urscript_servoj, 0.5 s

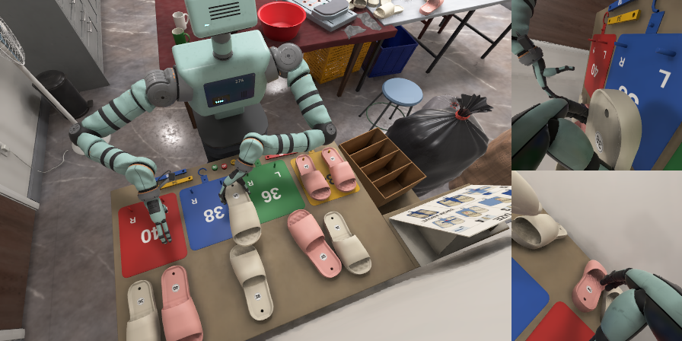R joints 15 76 -10 128 60 -73 72, 477 -342 926, 20 -1 -98, 98 -1 20, 81, tips 12 -18 99, 18 97 100, 3 98 101. L joints 68 26 -63 114 56 -78 21, 442 -91 910, 55 1 -84, -4 100 -1, 81, tips 13 9 104, 18 -83 105, 4 -85 106. Torso joints 222. Base. Camera 804 -139 1715, -48 16 -86, 32 95 0
servoj([0.2612, 1.3322, -0.1744, 2.2347, 1.0493, -1.2699, 1.2637]) # right
rq_move(0) # right
set_thumb([0.012, -0.018, 0.099]) # right
set_index([0.018, 0.097, 0.100]) # right
set_middle([0.003, 0.098, 0.101]) # right
servoj([1.1907, 0.4609, -1.1042, 1.9901, 0.9774, -1.3636, 0.3584]) # left
rq_move(0) # left
set_thumb([0.013, 0.009, 0.104]) # left
set_index([0.018, -0.083, 0.105]) # left
set_middle([0.004, -0.085, 0.106]) # left
set_torso([0.222])
set_base([0.000, 0.000, 0.0000])

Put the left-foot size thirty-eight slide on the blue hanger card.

servoj([0.2656, 1.3303, -0.1777, 2.2343, 1.0493, -1.2736, 1.2650]) # right
set_thumb([0.012, -0.019, 0.099]) # right
servoj([1.1149, 0.2997, -1.2378, 2.0718, 0.8123, -1.5576, 0.5965]) # left
rq_move(49) # left
set_thumb([0.015, -0.037, 0.103]) # left
set_index([0.017, -0.049, 0.103]) # left
set_middle([0.004, -0.068, 0.105]) # left
set_base([0.000, 0.000, -0.0003])
